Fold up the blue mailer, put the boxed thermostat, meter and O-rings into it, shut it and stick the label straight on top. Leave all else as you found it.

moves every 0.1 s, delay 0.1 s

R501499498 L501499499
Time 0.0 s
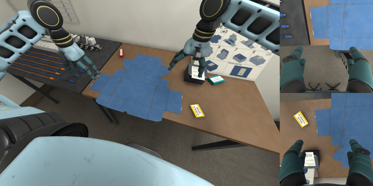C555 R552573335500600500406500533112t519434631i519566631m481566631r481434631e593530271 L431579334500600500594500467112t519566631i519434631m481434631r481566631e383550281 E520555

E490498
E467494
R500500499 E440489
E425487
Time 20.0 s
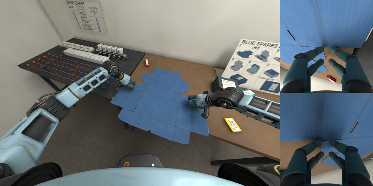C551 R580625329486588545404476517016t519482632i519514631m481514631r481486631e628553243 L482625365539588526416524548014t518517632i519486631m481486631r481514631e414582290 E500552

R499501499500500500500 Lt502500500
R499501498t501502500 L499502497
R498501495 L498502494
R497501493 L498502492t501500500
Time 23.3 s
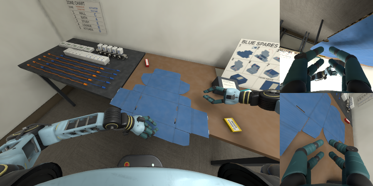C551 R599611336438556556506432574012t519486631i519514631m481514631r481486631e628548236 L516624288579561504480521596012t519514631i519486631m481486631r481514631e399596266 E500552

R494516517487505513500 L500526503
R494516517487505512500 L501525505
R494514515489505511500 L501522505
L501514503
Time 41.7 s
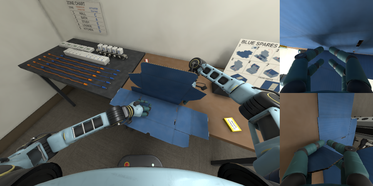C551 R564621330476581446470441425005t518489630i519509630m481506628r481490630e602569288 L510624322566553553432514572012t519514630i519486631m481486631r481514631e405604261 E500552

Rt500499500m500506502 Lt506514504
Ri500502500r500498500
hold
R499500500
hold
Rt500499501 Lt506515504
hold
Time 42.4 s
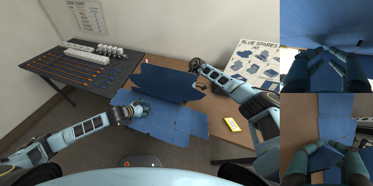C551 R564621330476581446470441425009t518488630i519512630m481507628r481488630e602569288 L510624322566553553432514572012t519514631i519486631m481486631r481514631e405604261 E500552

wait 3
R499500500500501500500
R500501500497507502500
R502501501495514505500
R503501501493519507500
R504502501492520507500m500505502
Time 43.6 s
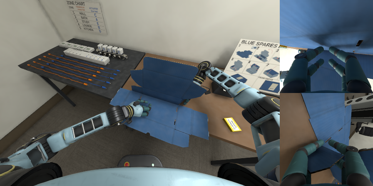C551 R565621330453571448457430444010t518487631i519513630m481510630r481488630e605572285 L510624322566553553432514572012t519514631i519486631m481486631r481514631e405604261 E500552

R507500501492521507500
R512498503493522506500
R525493507495522503500
R536488511497521501500i500501501m500501501r500498501
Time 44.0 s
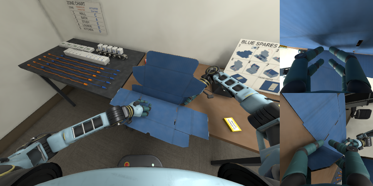C551 R567621331432560458451420466010t518487631i519513630m481513631r481488630e609573280 L510624322566553553432514572012t519514631i519486631m481486631r481514631e405604261 E500552

R530489509498515499500
R516494505
hold
hold
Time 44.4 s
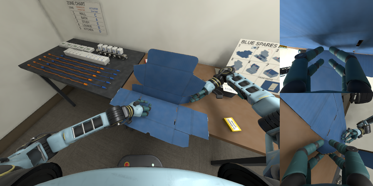C551 R577618334425559470445419478011t518487631i519514631m481514631r481486631e613571276 L510624322566553553432514572012t519514631i519486631m481486631r481514631e404604261 E500552

R499500501500500500500
R501499501500502500500 Lt506515503
R511491498499508499500
R521482495498515499500
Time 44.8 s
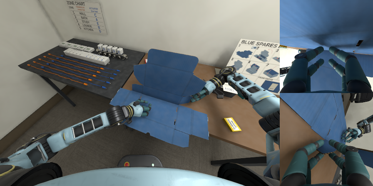C551 R578617334425559471445419479011t518487631i519514631m481514632r481486631e613571276 L510624322566553553432514572012t519514631i519486631m481486631r481514631e405604261 E500552

R527477490499521498500
R525477484501523498500
R518482477504523498500
R510486471507522498500
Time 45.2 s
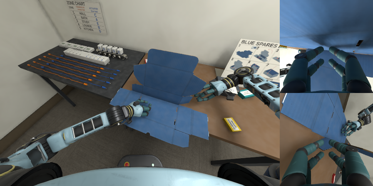C551 R586611331421561488440420492011t518487631i519514631m481514632r481486631e621565264 L510624322566553553432514572012t519514631i519486631m481486631r481514631e405604261 E500552

R503489466508521498500
R500491464509521498500
R496493464509521497500
R491496468509520496500
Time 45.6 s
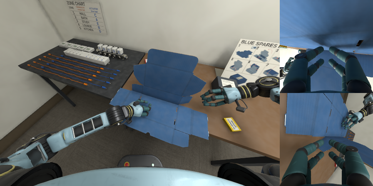C551 R588607323423563511437422500011t518487631i519514631m481514632r481486631e628550240 L510624322566553553432514572012t519514631i519486631m481486631r481514631e404604261 E500552

R476503478506517493500
R461510491503513490500 Lt506514502
R448517505499507488500e500493511
R441520516496502487500e506507534
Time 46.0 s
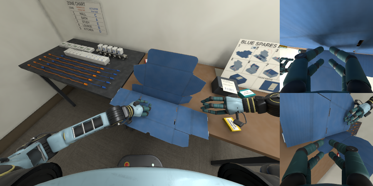C551 R582607313434566536432428509011t518487631i519514631m481514632r481486631e625536226 L510624323567553553432514572013t519515631i519486631m481486631r481514631e404604262 E500552

R437521522494499487500e510529547 Lt506513503
R436521525493499487500
R439520529493502486500
R445519534494505485500 Lt506513503
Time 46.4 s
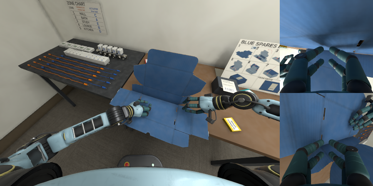C551 R561615317446578530421440513011t518487631i519514631m481514632r481486631e628544240 L510624322566553553432514572013t519514631i519486631m481486631r481514631e405604261 E500552

R451517536494506484500e465599563
R455517533493505486500
R468520522495503490500
R483523511 Lt506513504
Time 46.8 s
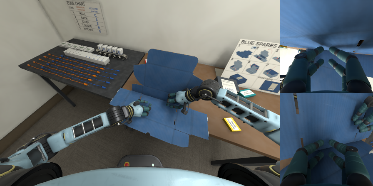C551 R544622328461588525413455521011t518487631i519514631m481514632r481486631e619578260 L510624322566553553432514572013t519514631i519486631m481486631r481514631e405604261 E500552

R494518503
hold
R498506501500500499500t500496501
hold
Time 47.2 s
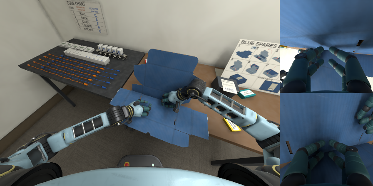C551 R540627330465591524411460522007t518490630i519514631m481514632r481486631e614584265 L510624322566553553432514572013t519515631i519486631m481486631r481514631e405604261 E500552

Rt501493503 Lt507512503
Rt501493503
R498505501t501492504 Le509512486
L498514501e518522472
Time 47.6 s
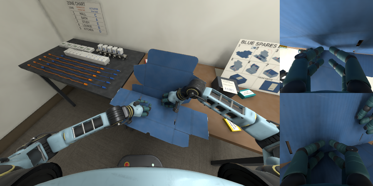C551 R540627330466591524411460522008t518490629i519514631m481514632r481486631e614584265 L510624322566553553432514572012t519514632i519486631m481486631r481514631e405604261 E500552

Rt501491504 Lt506513503e527529462
Rt501490504 Le533529458
Le539527457
Rt501489504 Le543523457
